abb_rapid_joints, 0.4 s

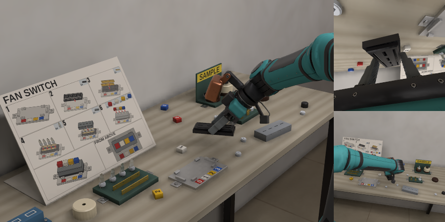R joints 47 -11 127 49 55 -91, 507 -280 70, 64 21 -74, -31 95 0, 49. Camera -122 951 715, 50 -77 -39, -84 -54 -3
MoveAbsJ [47.2,-11.1,126.8,48.7,54.8,-91.3], vmax, fine, tool0;
g_MoveTo 49.2;

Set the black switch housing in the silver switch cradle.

MoveAbsJ [45.1,-10.7,125.3,46.7,68.7,-103.9], vmax, fine, tool0;
g_MoveTo 39.3;
